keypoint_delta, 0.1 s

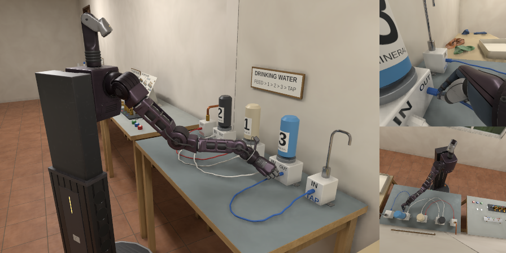R 368 577 1071, 62 71 32, 46 -1 -89, 0, tips 9 34 104, 14 45 106, 5 37 59, -8 34 53, -18 33 48. Base. Camera 636, 0 32 95, 100 1 0

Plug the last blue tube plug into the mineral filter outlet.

R506502506499499502500499502t506522490i505475487m500500497r500500498l500500498 B500500500
